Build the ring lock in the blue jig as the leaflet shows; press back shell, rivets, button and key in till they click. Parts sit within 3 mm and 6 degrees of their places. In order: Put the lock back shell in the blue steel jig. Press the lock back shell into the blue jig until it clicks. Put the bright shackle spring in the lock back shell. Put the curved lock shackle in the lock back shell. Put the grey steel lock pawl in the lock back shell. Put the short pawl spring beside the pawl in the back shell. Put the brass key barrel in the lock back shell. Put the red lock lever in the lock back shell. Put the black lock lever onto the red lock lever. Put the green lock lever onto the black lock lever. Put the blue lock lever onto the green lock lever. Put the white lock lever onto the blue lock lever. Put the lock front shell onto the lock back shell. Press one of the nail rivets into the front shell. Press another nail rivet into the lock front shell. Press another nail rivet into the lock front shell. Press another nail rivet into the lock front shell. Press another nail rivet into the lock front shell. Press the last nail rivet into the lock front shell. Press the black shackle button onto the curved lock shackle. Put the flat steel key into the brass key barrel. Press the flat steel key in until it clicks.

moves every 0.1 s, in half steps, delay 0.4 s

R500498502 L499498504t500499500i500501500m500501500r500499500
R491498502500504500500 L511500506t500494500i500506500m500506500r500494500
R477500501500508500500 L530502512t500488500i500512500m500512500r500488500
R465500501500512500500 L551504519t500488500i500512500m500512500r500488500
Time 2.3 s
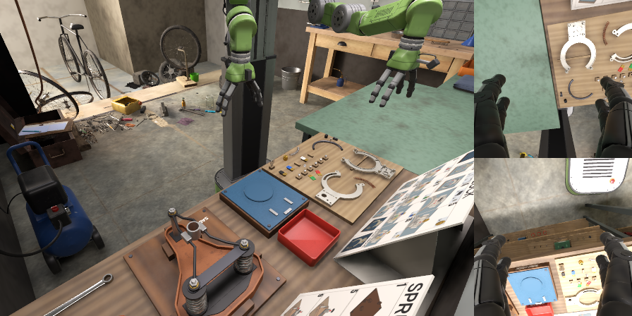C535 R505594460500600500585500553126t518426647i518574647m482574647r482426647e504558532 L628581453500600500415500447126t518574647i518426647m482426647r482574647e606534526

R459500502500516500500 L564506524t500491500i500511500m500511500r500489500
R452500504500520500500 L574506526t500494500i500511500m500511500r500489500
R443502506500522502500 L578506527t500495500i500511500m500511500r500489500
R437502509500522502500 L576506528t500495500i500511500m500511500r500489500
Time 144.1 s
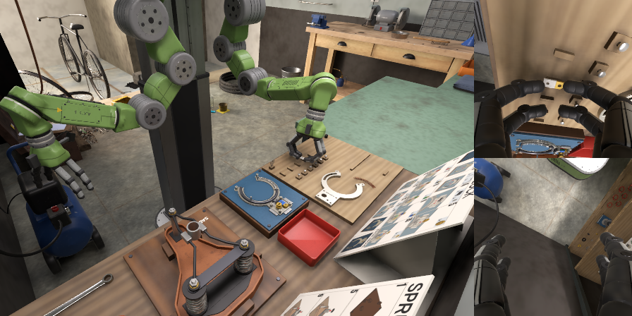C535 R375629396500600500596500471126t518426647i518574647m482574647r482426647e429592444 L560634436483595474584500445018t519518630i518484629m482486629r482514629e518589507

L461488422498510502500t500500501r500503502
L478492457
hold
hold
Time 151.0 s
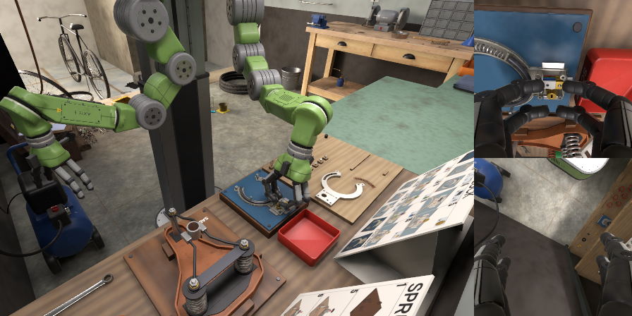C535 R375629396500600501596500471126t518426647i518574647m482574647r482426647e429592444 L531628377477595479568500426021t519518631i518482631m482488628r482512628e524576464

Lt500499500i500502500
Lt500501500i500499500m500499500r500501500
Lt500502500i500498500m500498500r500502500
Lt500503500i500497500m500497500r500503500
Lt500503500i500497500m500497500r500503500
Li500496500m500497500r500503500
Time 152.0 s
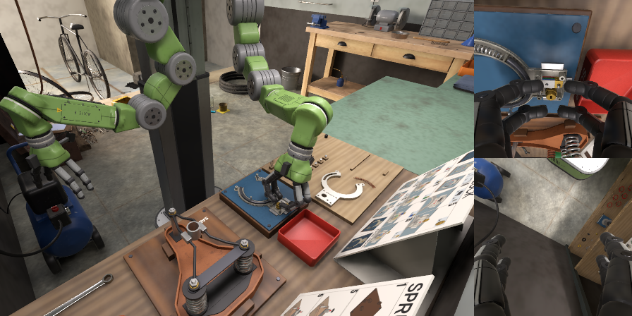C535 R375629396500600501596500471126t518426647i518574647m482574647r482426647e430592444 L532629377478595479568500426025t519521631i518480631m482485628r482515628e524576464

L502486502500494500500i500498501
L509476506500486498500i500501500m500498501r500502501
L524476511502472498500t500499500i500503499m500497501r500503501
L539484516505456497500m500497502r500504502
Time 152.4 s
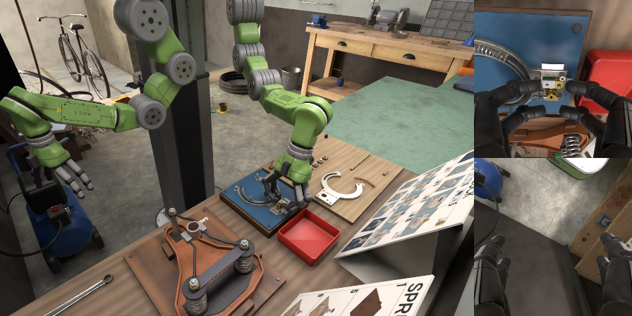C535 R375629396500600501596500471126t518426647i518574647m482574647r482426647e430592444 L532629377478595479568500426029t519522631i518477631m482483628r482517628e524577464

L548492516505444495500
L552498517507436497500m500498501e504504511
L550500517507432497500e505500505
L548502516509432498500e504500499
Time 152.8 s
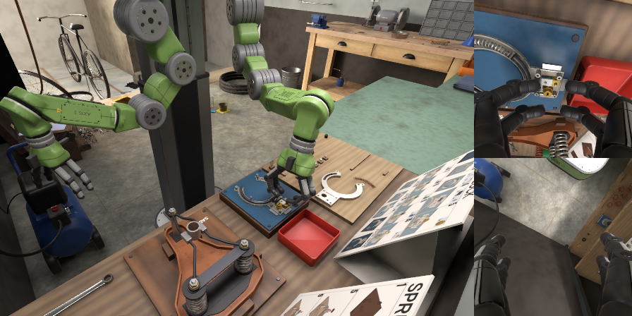C535 R375629396500600501596500471126t518426647i518574647m482574647r482426647e430592444 L535625378482596477579500438028t519522631i518477631m482482629r482518629e524577465

L546502514509432498500e505498495
L546500514508432500500
L544502515508432502500
L544502513508430502500
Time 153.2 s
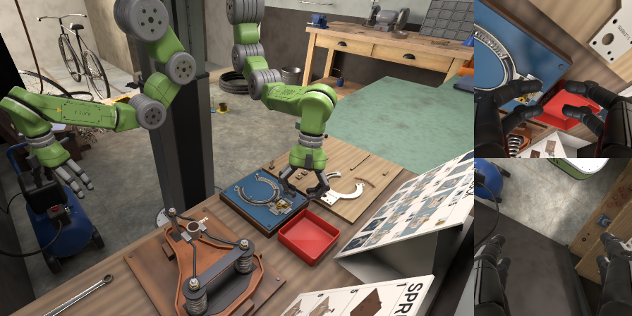C535 R375629396500600501596500471126t518426647i518574647m482574647r482426647e430592444 L547625382496597477599500483027t519521631i518478630m482480630r482521630e525578468

L544502513508430502500
L542502513507432504500
L544500513507432506500
L546500516505432505500
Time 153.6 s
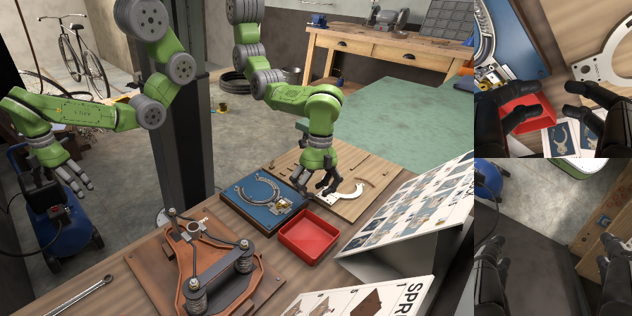C535 R375629396500600501596500471126t518426647i518574647m482574647r482426647e429592444 L557625384506599484594500534026t519521631i518478630m482479630r482521630e527577466

L546502516505432507500
L550502517503432507500
L552500515503432507500
L554504517502434509500
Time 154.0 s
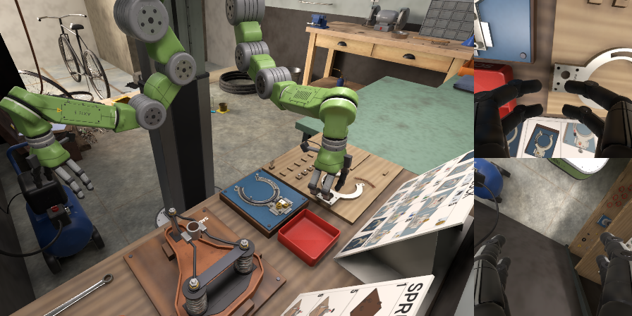C535 R375629396500600501596500471126t518426647i518574647m482574647r482426647e429592444 L567626387508599494564500577026t519521631i518478630m482479630r482521630e532574462

L552508517501438506500
L546512516499448504500
L532518511497462504500
L519522508497476504500
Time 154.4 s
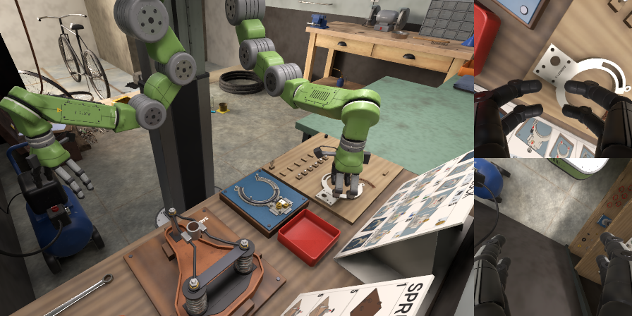C535 R375629396500600500596500471126t518426647i518574647m482574647r482426647e429592444 L578627390504600500517499599026t519521631i518478630m482479630r482521630e539570459

L507514506
hold
L499500504500500500500
hold
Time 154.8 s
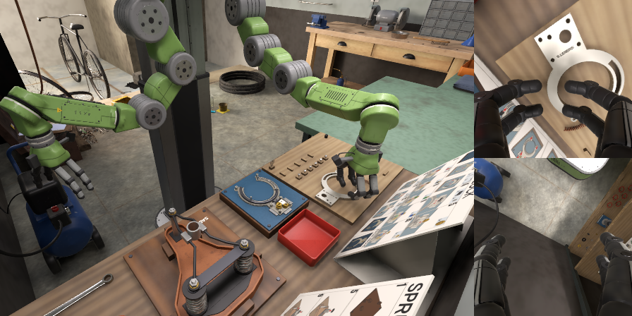C535 R375629396500600500596500471126t518426647i518574647m482574647r482426647e429592444 L587631392500600501482499598026t519521631i518478630m482479630r482521630e545568458

hold
L499502504498500498500t500499500
L499506504i500502500m500501500r500499500
L497508504
L499508504i500501500
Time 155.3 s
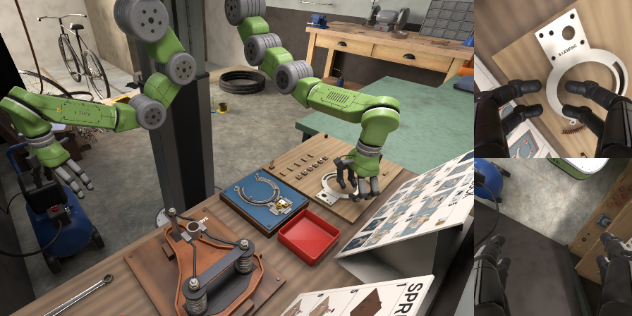C535 R375629396500600501596500471126t518426647i518574647m482574647r482426647e429592444 L587632393499600501479499598026t519521631i518478630m482479630r482521630e546568458

L499510504
L500510502
L500510502
L502508502
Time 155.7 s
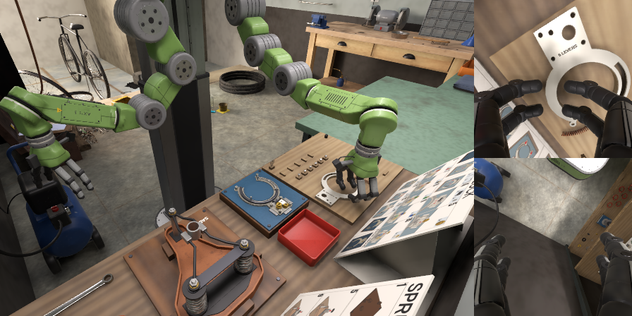C535 R375629396500600501596500471126t518426647i518574647m482574647r482426647e429592444 L587633393501600500479500598024t519520631i518480630m482480630r482520630e546569458

L502506502
L499504504
L499502504
hold
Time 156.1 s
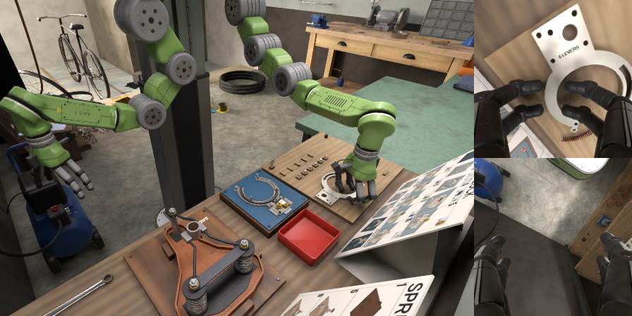C535 R375629396500600501596500471126t518426647i518574647m482574647r482426647e429592444 L587636393500600500479500598024t519520631i518480630m482480630r482520630e546569458

L500498502
hold
Lt500498500i500502500m500502500r500497500
Lt500495500i500505500m500504500r500495500
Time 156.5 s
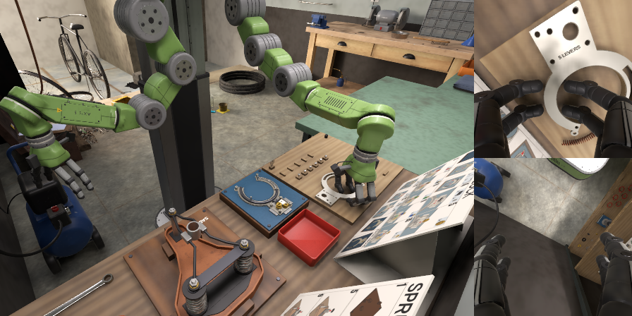C535 R375629396500600501596500471126t518426647i518574647m482574647r482426647e429592444 L587637393500600500479500598024t519520631i518480630m482480630r482520630e546570458

hold
Lt500496500i500505500m500504500r500495500
Lt500502500i500505500m500504500r500501500
Lt500501499i500501499m500501500r500499499
Lt500495496i500510494m500509495r500489494
Lt500487493i500518488m500517489r500480488
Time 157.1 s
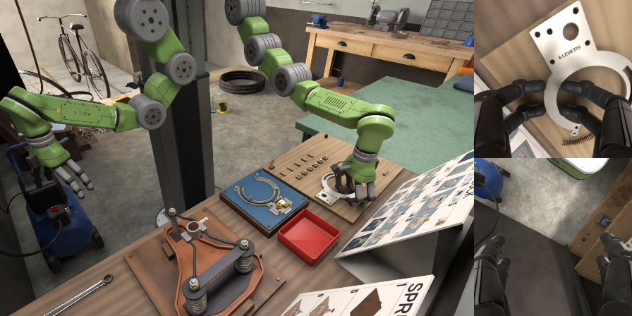C535 R375629396500600501596500471126t518426647i518574647m482574647r482426647e429592444 L587637393501600500479500598016t519516631i518484631m482484630r482516631e546570458

L500496502t500485491i500521486m500521486r500477485
L500486502500504500500t500484490i500523484m500523484r500475483
L497474504500512500500
L487472503500528500500i500523485m500523485
L477474503500546500500
L470478506500562500500
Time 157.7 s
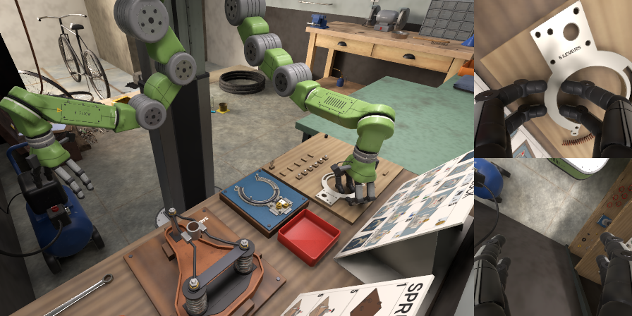C535 R375629396500600501596500471126t518426647i518574647m482574647r482426647e429592444 L587637393500600500479500598015t519517630i518485630m482485630r482516630e546570458

L464482505500572502500
L462488504500576500500
L464490505500576500500
L466492505502576500500
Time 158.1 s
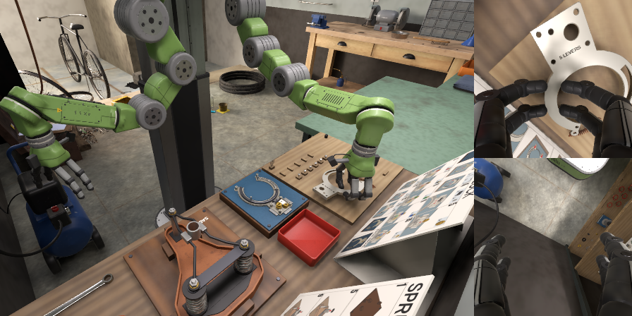C535 R375629396500600501596500471126t518426647i518574647m482574647r482426647e429592444 L584632393501600500500500600015t519517631i518485630m482485630r482516631e544570459

L468492506502578500500
L468492506502578500500
L469492504502578500500
L471492504502576500500
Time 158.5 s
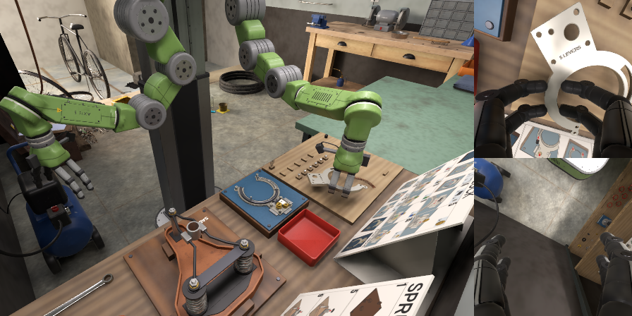C535 R375629396500600501596500471126t518426647i518574647m482574647r482426647e429592444 L576629394501600499554501584015t518517631i518485630m482485630r482516631e539573462

L470494506500576502500
L470494506500578502500
L472492504500578500500
L472492504500576500500
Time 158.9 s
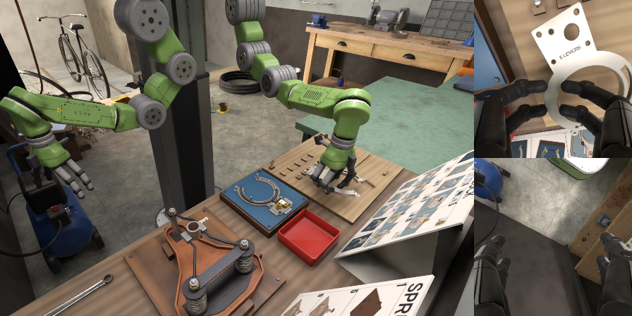C535 R375629396500600501596500471126t518426647i518574647m482574647r482426647e429592444 L570628394500600499592500540015t518517631i518485630m482485630r482516631e535573463

L471494504502576500500
L471492504502578500500
L472492504500578500500t500484488m500522486
L472492504500576500500
